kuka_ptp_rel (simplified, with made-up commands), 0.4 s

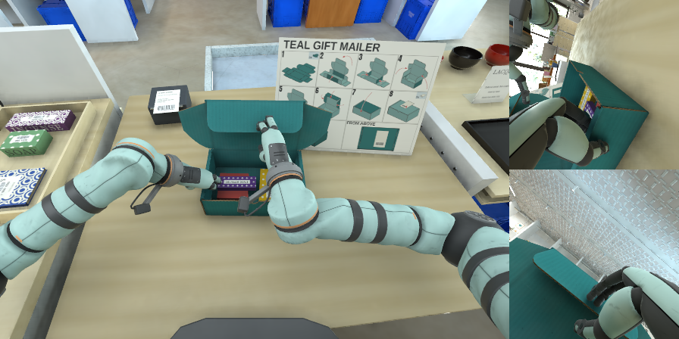R joints 52 34 -65 122 -7 -94 116, 511 -15 178, 79 21 -58, 59 0 81, 29, tips 13 19 104, 18 60 106, 4 61 104. L joints 36 47 -34 116 81 -72 -25, 467 119 58, 42 0 -91, 0 100 0, 4, tips 13 -31 104, 17 -47 105, 5 -47 105. Torso joints 231. Base. Head 0 45. Camera 144 0 548, 61 0 -80, 0 -100 0

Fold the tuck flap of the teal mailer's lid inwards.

R: PTP_REL {A1 0.94, A2 -1.62, A3 7.26, A4 7.50, A5 13.49, A6 -8.17, A7 -6.48}
R: GRIP(31.8)
R: SET_middle({middle_x -0.6, middle_y 2.0, middle_z 0.1})
L: PTP_REL {A1 0.33, A2 0.37, A3 0.14, A4 0.62, A5 0.34, A6 -0.39, A7 0.71}
L: GRIP(0.0)
L: SET_thumb({thumb_x -4.9, thumb_y 30.0, thumb_z 15.0})
L: SET_index({index_x 1.2, index_y -20.8, index_z 10.7})
L: SET_middle({middle_x 0.1, middle_y -11.5, middle_z 5.1})
